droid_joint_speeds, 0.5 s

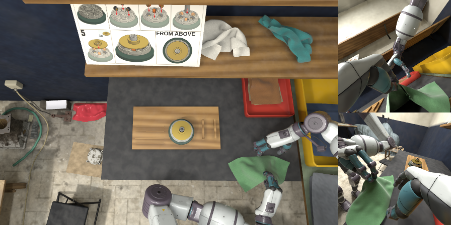R joints 115 34 -108 86 135 -65 -60, 653 -54 94, -34 -6 -94, -19 98 0, 75, tips 21 10 153, 30 106 155, 6 106 155. L joints 65 29 -92 131 -52 -99 81, 538 -53 108, 79 -1 -62, -62 1 -79, 0, tips 18 -48 154, 27 -64 155, 6 -64 154. Torso joints 452. Base. Camera 458 383 1209, 25 5 -97, 19 -98 0

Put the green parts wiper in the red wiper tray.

[-0.05, -0.01, -0.05, 0.11, -0.06, 0.15, 0.05, 0.37, 0.000, 0.000, 0.000, 0.000, 0.000, 0.000, 0.000, 0.000, 0.000, 0.00, 0.00, 0.00, 0.00, 0.00, 0.00, 0.00, 1.00, 0.000, 0.000, 0.000, 0.000, 0.000, 0.000, 0.000, 0.000, 0.000, -0.001, 0.000, 0.000, 0.000]
